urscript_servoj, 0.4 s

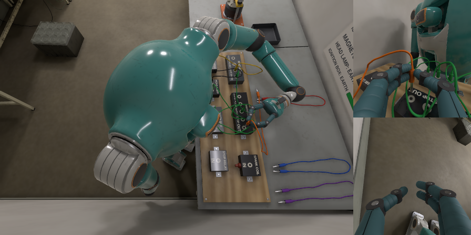R joints 21 0 123 23 91 42 21, -128 -315 360, -67 7 -74, -38 82 43, 17, tips 0 -18 145, 12 16 146, -12 16 146. L joints 34 56 -33 94 145 -88 -11, 311 150 903, -49 -87 -4, -87 49 -4, 5, tips 0 11 145, 12 -10 146, -12 -12 146. Torso joints 453. Base. Camera 193 -199 1580, -22 29 -93, 86 50 -5
servoj([0.3636, -0.0051, 2.1479, 0.3957, 1.5912, 0.7302, 0.3624]) # right
rq_move(221) # right
set_thumb([0.000, -0.018, 0.145]) # right
set_index([0.012, 0.016, 0.146]) # right
set_middle([-0.012, 0.016, 0.146]) # right
servoj([0.5936, 0.9857, -0.5748, 1.6473, 2.5337, -1.5323, -0.1892]) # left
rq_move(245) # left
set_thumb([0.000, 0.011, 0.145]) # left
set_index([0.012, -0.010, 0.146]) # left
set_middle([-0.012, -0.012, 0.146]) # left
set_torso([0.453])
set_base([0.000, 0.000, 0.0000])

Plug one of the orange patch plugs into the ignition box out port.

set_thumb([0.000, -0.017, 0.145]) # right
set_index([0.012, 0.016, 0.147]) # right
set_middle([-0.012, 0.016, 0.147]) # right
servoj([0.5976, 0.9479, -0.6159, 1.5659, 2.5376, -1.5643, -0.2454]) # left
rq_move(255) # left
set_thumb([0.000, -0.002, 0.138]) # left
set_index([0.012, 0.001, 0.142]) # left
set_middle([-0.012, -0.001, 0.142]) # left
set_base([0.000, 0.000, 0.0001])
